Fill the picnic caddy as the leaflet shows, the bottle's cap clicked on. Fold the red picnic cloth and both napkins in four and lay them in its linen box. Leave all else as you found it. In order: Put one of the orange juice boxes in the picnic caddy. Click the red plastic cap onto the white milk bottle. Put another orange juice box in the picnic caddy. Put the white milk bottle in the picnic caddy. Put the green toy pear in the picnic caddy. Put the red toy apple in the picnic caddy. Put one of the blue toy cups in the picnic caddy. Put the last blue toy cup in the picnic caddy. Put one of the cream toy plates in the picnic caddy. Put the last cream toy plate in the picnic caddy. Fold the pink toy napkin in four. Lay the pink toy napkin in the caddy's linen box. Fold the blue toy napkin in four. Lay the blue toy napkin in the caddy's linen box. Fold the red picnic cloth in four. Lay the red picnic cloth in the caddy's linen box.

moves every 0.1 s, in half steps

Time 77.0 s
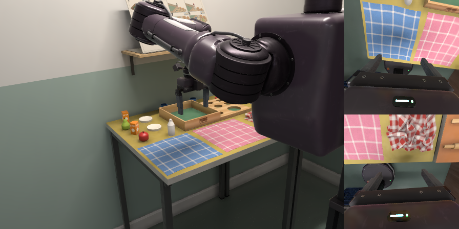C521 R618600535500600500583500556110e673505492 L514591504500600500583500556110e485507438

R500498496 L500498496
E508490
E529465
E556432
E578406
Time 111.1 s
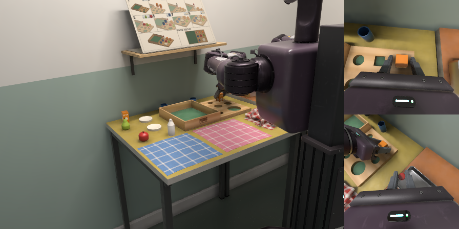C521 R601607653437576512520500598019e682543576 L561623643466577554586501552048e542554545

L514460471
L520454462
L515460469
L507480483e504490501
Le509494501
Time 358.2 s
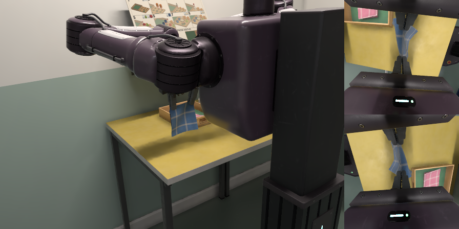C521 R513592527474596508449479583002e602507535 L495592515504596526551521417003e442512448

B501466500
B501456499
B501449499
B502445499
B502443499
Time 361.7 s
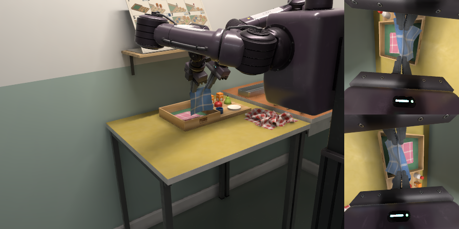C521 R535588574461586533455451575002e633506565 L517588563490586550545549425003e484514467

R464498546515500510500 L464500546516500508500e502510508
R471498546514500509500 L472500544515500507500
R477500544512500507500 L475500543512500507500
R477500544514500509500 L476500546512500507500
R477500544514500509500 L477500544514500509500
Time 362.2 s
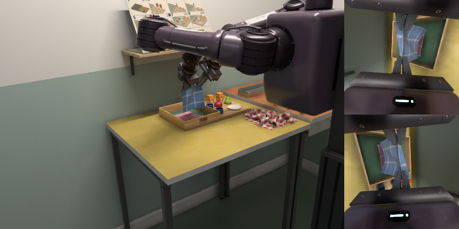C521 R527589587454578543460439568002e629509565 L509589576484578560541561432003e484516470

R477500544512500507500e482508498 L475500543514500509500
R475500543512500507500 L475500543514500509500
R474500545514500509500 L475500543515500507500
R477502544514500509500 L475500543513500506500
R476500542514500509500 L475500543512500507500e511510521
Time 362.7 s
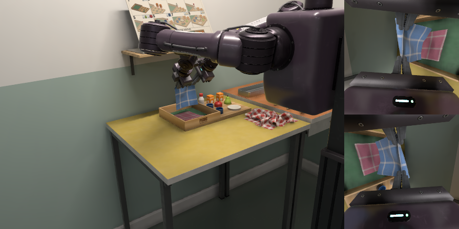C521 R519589600449569552464429560002e626512564 L501590589479569569536571440003e486520473

R480504535510500506500 L480506535510500506500e511508524
R487508525505500503500 L487508525
R490510520505500503500 L490510520505500503500
R490512520505500503500 L490512520
R489512521503500502500 L489512521503500502500
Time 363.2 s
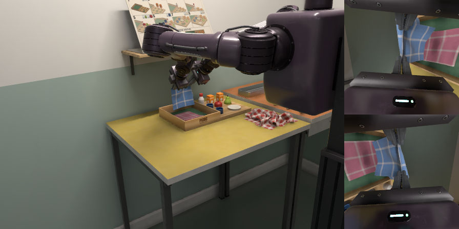C521 R515593607447564555466424556002e622516564 L497593596477565572533575443003e488522477

R488512523503500502500 L489512521505500503500
R489512521505500503500 L489512521505500503500
R490510520e481514493 L488510519
R495506511502500501500 L494504510503500502500
R500500500502500501500
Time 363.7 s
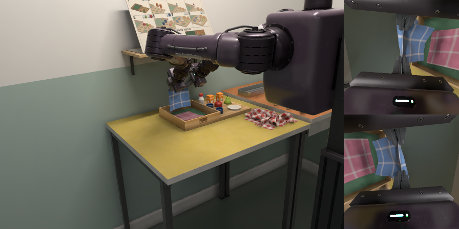C521 R512596612446562557467422554002e618520563 L494596601476562575532578446003e490525480

hold
R504496498
L503498499
hold
R503498499
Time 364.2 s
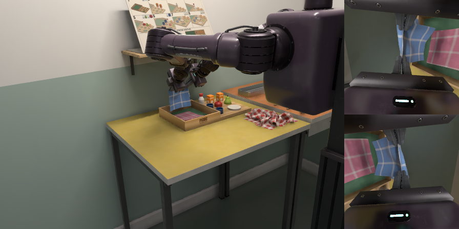C521 R512596612446562557468422554002e618520563 L494596601476562575532578446003e490525480

R504498500 L503498499
hold
L503498499
hold
hold
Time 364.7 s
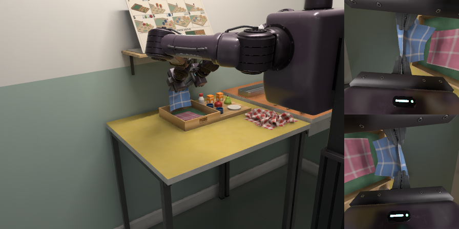C521 R512596613446562557468422554002e618520563 L494596602476562575532578446003e490525481

hold
hold
hold
hold
hold
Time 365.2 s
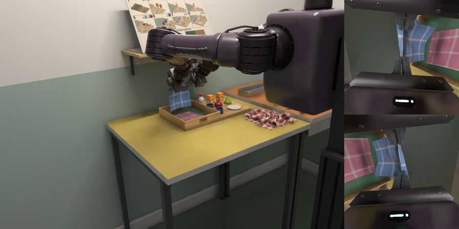C521 R512596613446562557468422554002e618520563 L494596601476562575532578446003e490525481

hold
hold
hold
R500504504502500501500 L501504503
R497512508 L497512508502500501500
R495516508503500502500 L494516510
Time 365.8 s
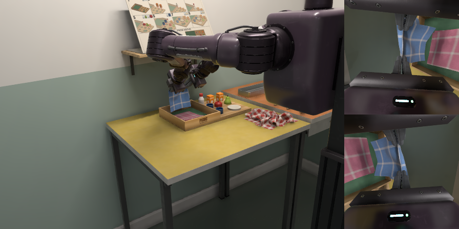C521 R511598614446561558468422553002e618521563 L493598603475561575532578446003e490526481

R495516511 L494514510503500502500
R496514510503500502500 L496514510
R497512508 L497514508503500502500
R501516503 L499514502
R504516498 L502516497
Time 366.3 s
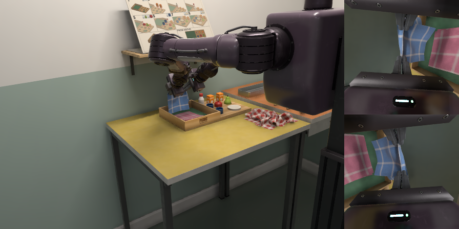C521 R510603616445560559469420552002e615525562 L492603605475559577530580448003e492530483

R504516493 L503518495
R505516492 L505516492
R510510485498500499500 L510508485498500499500
R516502479497500498500 L514502478497500498500e497494498
R518498476497500498500e506492502 L516498475497500498500
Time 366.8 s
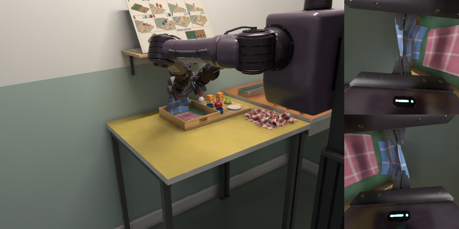C521 R512606613446561558468421553002e617526563 L494606602475561576531579447003e491530482

R517500473497500498500e504492500 L517498473495500497500
R517500473495500497500e506494502 L517502473495500497500
R516500475495500497500e509496501 L516502475495500497500
R516500475495500497500e508500503 L516500475495500497500
R516502475495500497500e507496500 L516498475495500497500
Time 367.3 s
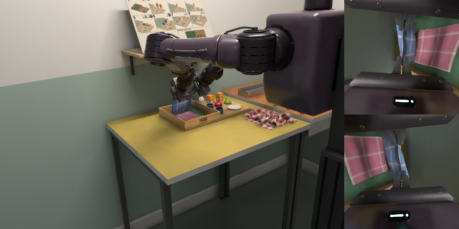C521 R516606606447565555466425556002e620524564 L498607595477565573534575444003e489529479

R518500476497500498500 L516500475
R516500475497500498500 L515500476497500498500
R510500485 L511502483
hold
R503500499 L501500498
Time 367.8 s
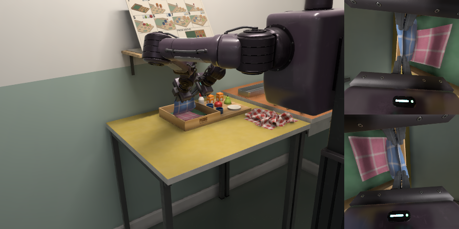C521 R518607602448567553465427558002e622522565 L500607591478567571535573442003e487528477

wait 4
L502498497
hold
hold
hold
R505506492497500498500 L505506492497498498500
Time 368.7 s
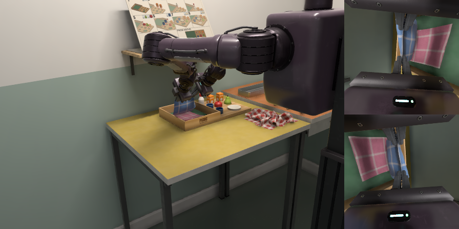C521 R519607602448567553465427558002e622522565 L500607590478567571535573441003e487528477

R510514485495500497500 L509514486494498498500
R511518483492500497500 L511518483492500497500
R511518486492500497500 L511516483493500496500
R511518486493500496500 L510516485493500496500
R510518485493500496500 L510518485493500496500
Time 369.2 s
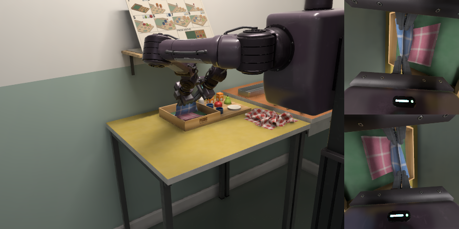C521 R521612598451573548462432563002e622524565 L503612586481573566538568437003e487529477

R511518483493500496500 L510518485493500496500
R511520483493500496500 L511520483493500496500
R512520484493500496500 L511520483493500496500
R512520484493500496500 L511520483493500496500
R511522483492500495500 L511520483492500495500e508504510
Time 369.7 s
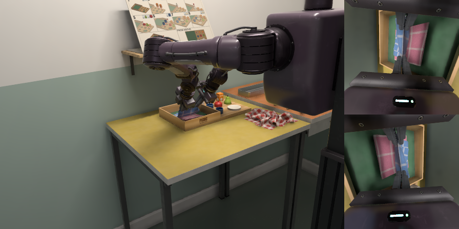C521 R523618594454577544460438567002e622526565 L505618583484577562540562433003e487532477

R511522483492500495500 L511520483490500496500e507502511
R510516488493500496500 L509516486492500497500e505502510
R507512488493500496500 L507514488493500496500
R506510490493500496500 L506510490493500496500
R505510492493500496500 L505510492493500496500
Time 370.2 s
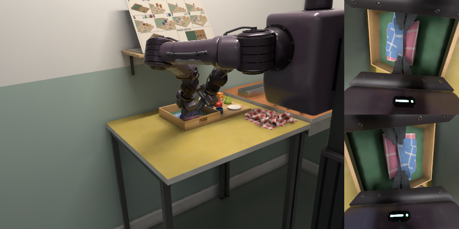C521 R525623590458582537457445572002e621528565 L507623579487582555543555428003e488532478

R505510492493500496500e489504498 L507508493495500497500
R505508492495500497500e490502496 L508508491495500497500e505502508
R504504493e494502498 L504506493e502510504
R504500498 Le504508505
hold
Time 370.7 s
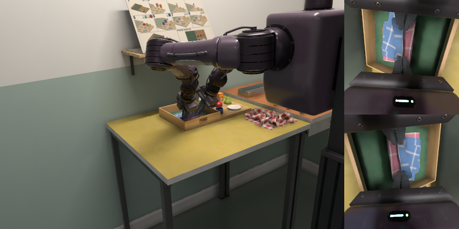C521 R526625589459584535456448573002e620528564 L508625578489584553544552427003e489533478

hold
hold
hold
R501488503 L499488502498500499500
R498478506497500501500 L497478505
R497474508 L496474510
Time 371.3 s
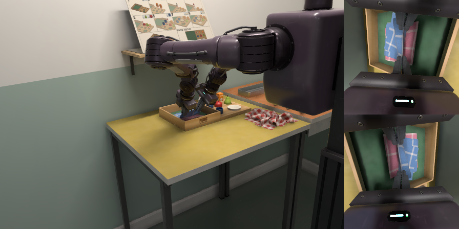C521 R525622590459585534456449574002e621527564 L507622579490585552544551426003e489531479

R496476507498500499500 L495476508497500501500
R495474508 L495474508
R496474510 L497474508
R496474510498500499500 L496472510498500499500
R495472511497500498500 L495470511497500498500
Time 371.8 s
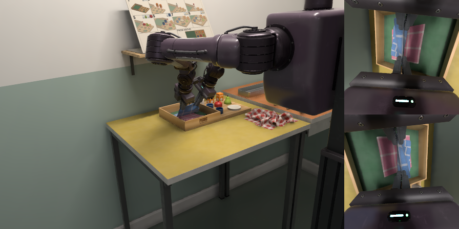C521 R523615593460586533455451575002e620525564 L505615582490586551545549425003e489529480

R494470510497500498500 L495470511
R495470511497500498500 L495472508497500498500
R496470510 L494470510
R495470508498500499500 L495470511498500499500
R494470510497502498500e483486489 L495470511497500498500
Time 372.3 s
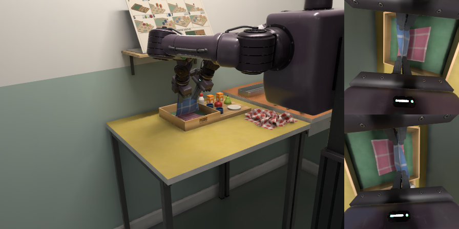C521 R521607597462587530455453576002e618521563 L503607585492587548545547424003e491525482

R496470510 L496470507
R500470504497500498500 L498470503497500498500
R502470497 L501470498496500500500
R506470494497500498500 L503470495496500500500e509480508
R505470496495500497500 L506470494497500498500
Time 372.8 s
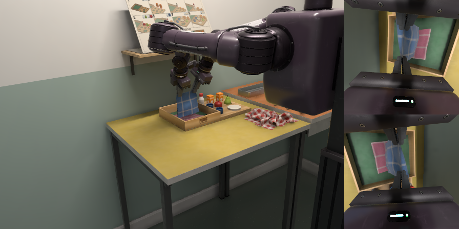C521 R521599597463589528454457578002e617517562 L503599586493589545546543422003e492521483

R505470496495500497500 L506470494497500498500
R504472493495500497500 L504472493495500497500
R511480483490500494500 L510480485488500493500
R517490473483500489500 L516490475481500488500
R519496470479500489500 L519494470479500489500
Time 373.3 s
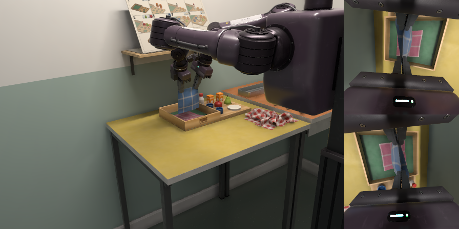C521 R523594594468593520452466581002e616514561 L505595583499593537548533419003e494517484

R519498470477500488500 L519496470479500489500
R519498470478500486500 L519496470479500489500
R520496468478500486500 L517496468478500486500
R522496469478500486500 L520496468478500486500
R520496472481500488500 L519496470479500489500e527490524
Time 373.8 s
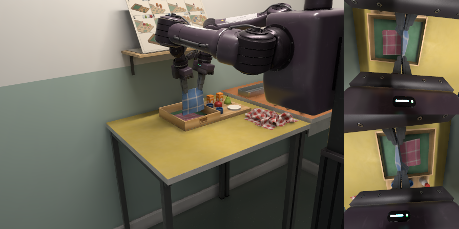C521 R528594586480598499449490586002e610513558 L510594575510598517551510415003e498516489

R512498481488500493500 L512498481487500494500e522490518
hold
R505500496 L502498497
hold
hold
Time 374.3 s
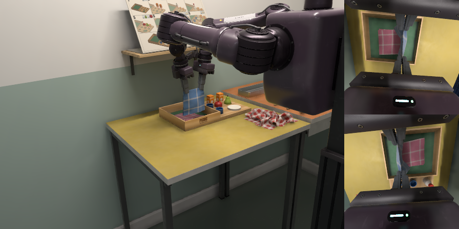C521 R529594584484598494449497586002e608514557 L511593573513598512551503414003e500514490

hold
hold
hold
R505500496
hold
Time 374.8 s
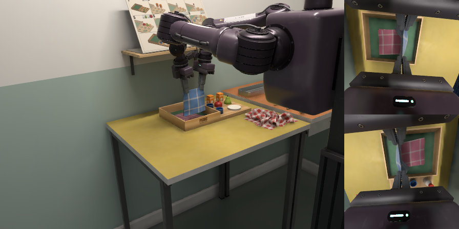C521 R529594584484598494449497586002e608514557 L511593573513598512551504414003e500514490

hold
hold
hold
hold
hold
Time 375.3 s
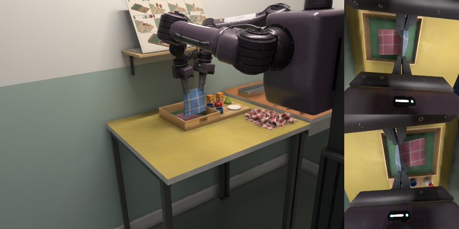C521 R529594584484598494449497586002e609514557 L511593573513598512551504414003e500514490

hold
hold
hold
hold
hold
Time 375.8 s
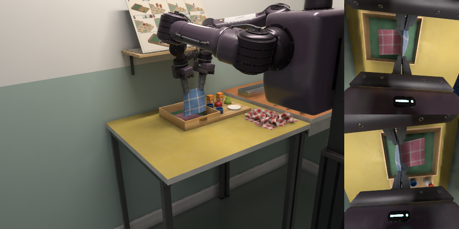C521 R529594584484598494449497586002e609514557 L511593573513598512551504414003e500514490

hold
hold
hold
hold
hold
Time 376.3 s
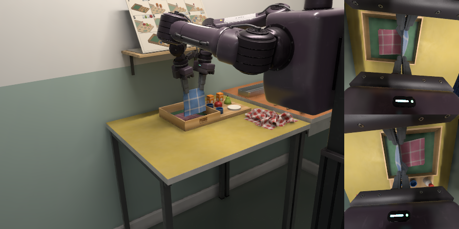C521 R529594584484598494449497586002e609514557 L511593573513598512551504414003e500514490

R496500510508500505500 L495500511508500505500
R489500521517500511500 L488500523518500509500
R486500526519500512500 L484502525520500510500
R486500526520500513500 L486502526519500512500
R486502526520500513500 L486502526519500512500
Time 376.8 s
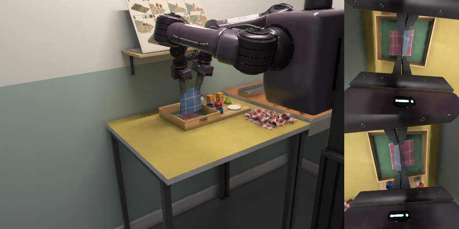C521 R525594590474596510450478584002e613514559 L507594580504596527550521416003e497515488

R485502528519500512500 L486500526520500513500
R485500528519500512500e503504502 L486502526521500511500
R486500526520500513500e507504504 L484502525520500510500
R487502525517500511500e501510503 L485504524515500510500
R491508522512500507500e491512499 L488506523512500507500
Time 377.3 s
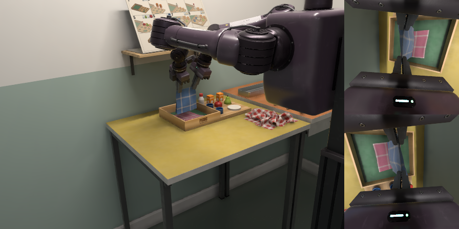C521 R521596598465590525453460579002e615515561 L502595587495590542547540421003e494517485

R490508524510500506500 L488508523512500507500
R488506523512500507500 L488508523512500507500
R487508520512500507500 L486508522510500506500
R490510520510500506500 L488508519510500506500
R495512511 L494510510
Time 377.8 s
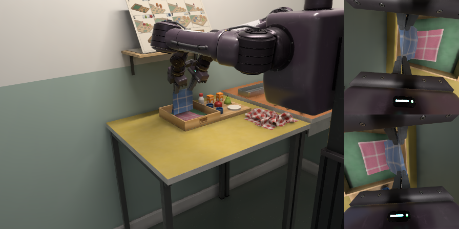C521 R517598604460586533455451575002e614518561 L499598593490586550544549425003e494520486

R499514502 L500516500
R504516498 L504518498
R505516496 L505516496
R508512491497500498500 L506510490497500498500
R511506483492500495500 L511506483492500495500
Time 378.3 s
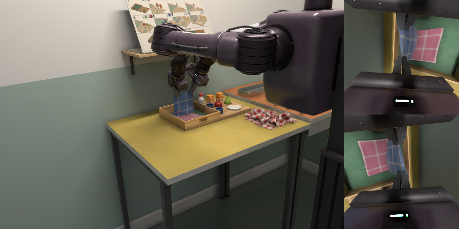C521 R517603604461587532455452575002e614520561 L499603592491587549545548424003e494523486

R513504480490500494500 L513504480490500494500e510496511
R513504480490500494500 L513504480490500494500
R514504481490500494500 L512504481490500494500
R513504480490500494500 L512504481490500494500
R513508480490500494500 L513506480489500495500
